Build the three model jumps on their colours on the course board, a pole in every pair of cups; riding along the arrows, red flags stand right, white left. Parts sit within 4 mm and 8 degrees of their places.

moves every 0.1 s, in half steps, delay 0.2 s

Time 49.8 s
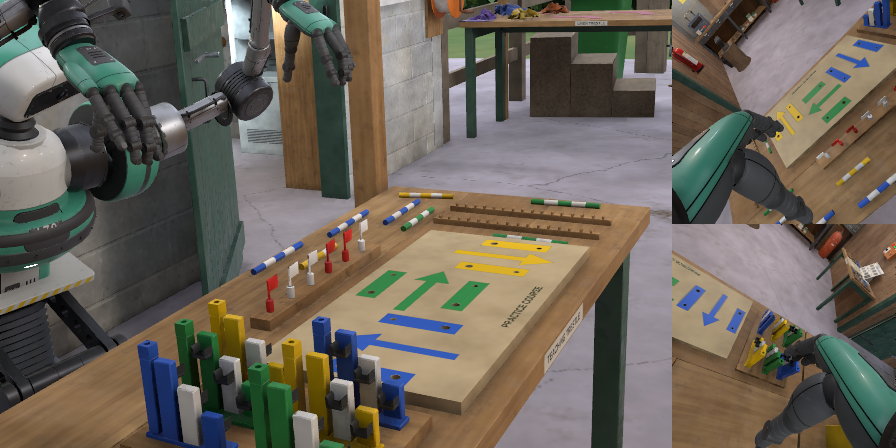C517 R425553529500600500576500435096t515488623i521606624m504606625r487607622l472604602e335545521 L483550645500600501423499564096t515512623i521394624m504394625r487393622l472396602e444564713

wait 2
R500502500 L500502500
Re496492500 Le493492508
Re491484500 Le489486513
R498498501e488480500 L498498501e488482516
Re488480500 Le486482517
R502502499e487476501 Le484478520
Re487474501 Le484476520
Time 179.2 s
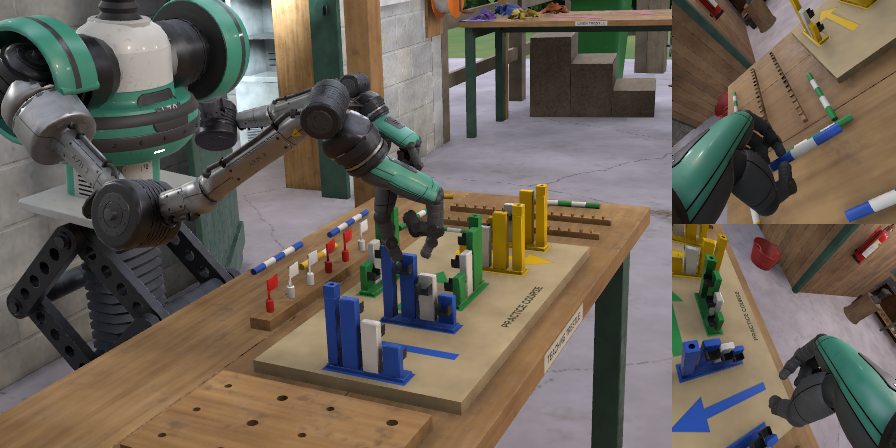C517 R515589522498600500598502518012t515528624i515566625m506543574r490540566l479539560e423578543 L523613698499600500411499546001t518464606i518443607m506455562r490457556l478458551e425584735

B503488464
B504484449
B504482441
B504482442
B504484450
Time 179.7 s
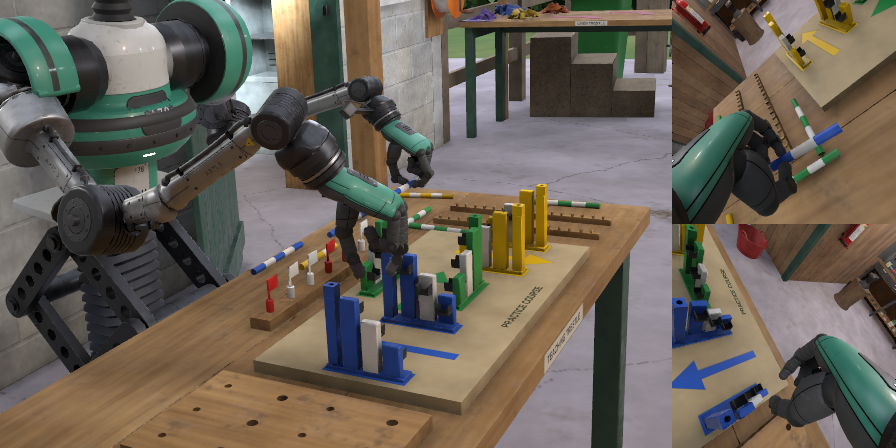C517 R493590497498600500600502502012t515528624i515566625m506543574r490540566l479539560e408578534 L529613669499600500420499560001t518464606i518443607m506455562r490457556l478458551e436584724

B502489466
B501496485
hold
hold
hold
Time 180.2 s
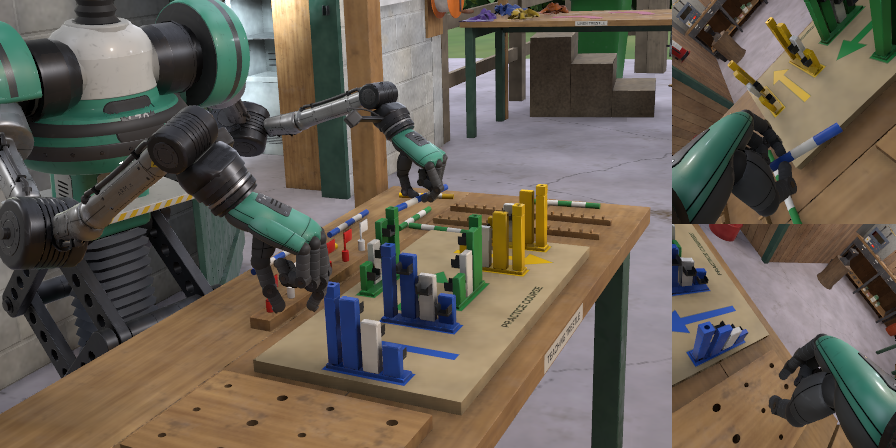C517 R480590486498600501600502494012t515528624i515566625m506543574r490540566l479539560e396578528 L530613655499600501425499566001t518464606i518443607m506455562r490457556l478458551e444584714

hold
R496500497
hold
hold
hold
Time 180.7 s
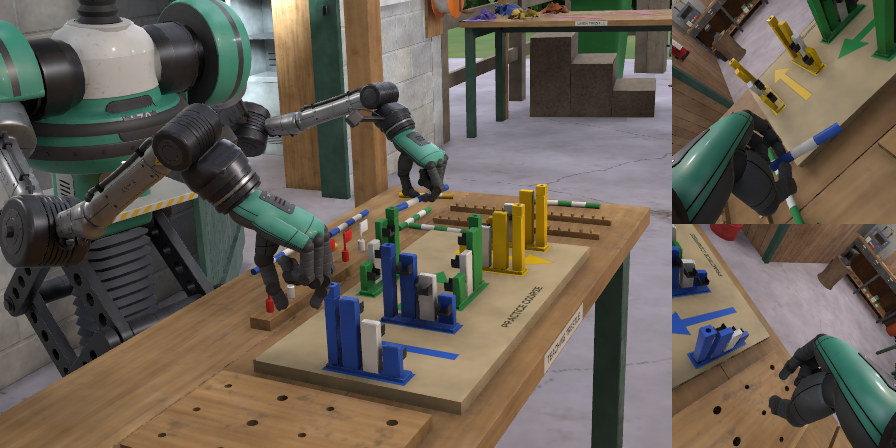C517 R480590487498600500600502494012t515528624i515566625m506543574r490540566l479539560e396578528 L530613655499600500425499566001t518464606i518443607m506455562r490457556l478458551e444584714

L499478498
L499454489
L497432470
L495424446500498500500
L492434420500496500500
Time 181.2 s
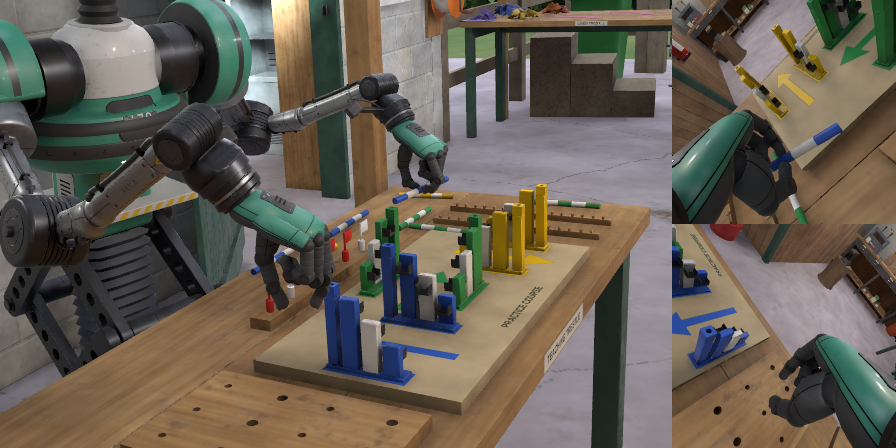C517 R480589487498600500600502494012t515528624i515566625m506543574r490540566l479539560e396578528 L530605652500600500425500566000t518464606i518443607m506455562r490457556l478458551e448583715

L492452402500496500500
L490470391499494503500
L490482387498494501500
L489492385498494501500
L487498386498496501500
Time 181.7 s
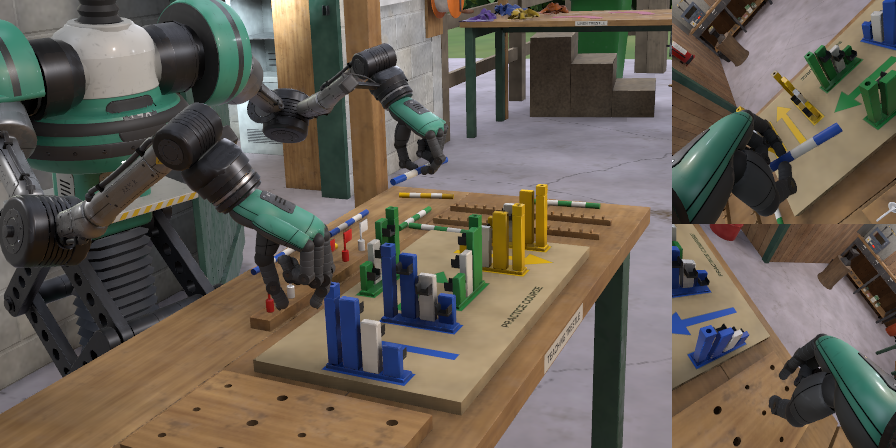C517 R480589487498600500600502494012t515528624i515566625m506543574r490540566l479539560e396578528 L528593627499600501422499562000t518464606i518443607m506455562r490457556l478458551e471575711

L489500401500496500500
L494500419499494498500
L496500427497494499500e539534426
L494500410496494500500e527574396
L489500392498494501500e531564378
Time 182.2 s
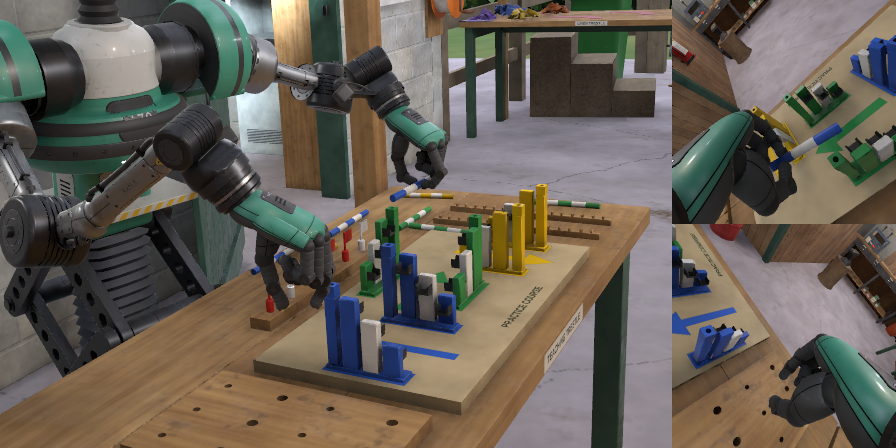C517 R480590487498600500600502494012t515528624i515566625m506543574r490540566l479539560e396578528 L526593603500600501418499558000t518464606i518443607m506455562r490457556l478458551e492567698

L488498383500494500500e530540372
L490498382499494498500
L488496383499494498500
L487498386499494498500
L489498385497494499500t499496498i501506497
